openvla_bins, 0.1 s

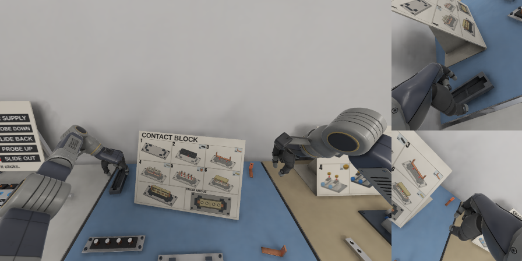R 266 121 470, 0 86 51, -3 -51 86, 9, tips 15 29 124, 15 64 126, 6 44 74, -10 40 66, -22 39 59. L -363 199 686, 0 86 52, -99 6 -9, 44, tips 15 -6 125, 15 -87 125, 6 -43 74, -10 -40 66, -21 -39 59. Base. Camera 575, 0 -86 -52

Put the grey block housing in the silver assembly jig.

128 128 128 128 128 128 26 128 128 128 128 128 128 128 128 128 128 128 128 128 128 128 128 131 129 128 128 128 113 128 126 128 128 130 128 128 128 128 128 128 128 128 128 128 128 128 128
